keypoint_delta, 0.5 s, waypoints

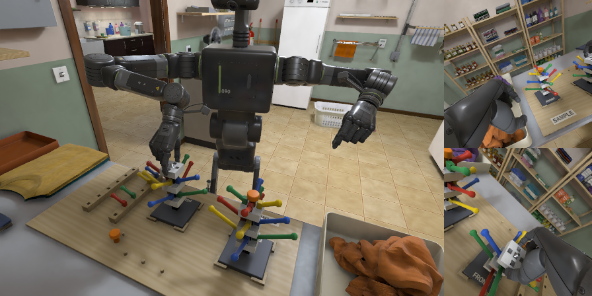R -153 438 629, -1 100 1, -28 0 -96, 35, tips 19 12 125, 14 80 125, 6 45 63, -10 42 57, -21 38 54. L 339 332 610, -41 91 -8, 39 26 88, 18, tips 15 -24 124, 16 -70 125, 6 -44 74, -10 -40 66, -22 -39 60. Base. Camera 644, 1 50 86, 100 -2 0

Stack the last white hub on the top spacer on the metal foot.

R498494501504500511497500488t497492500i501510500m500498507r500499506l500500502 L500500500498499495502501503t500500500i500500500m500500500r500500500l501500499 B500500500
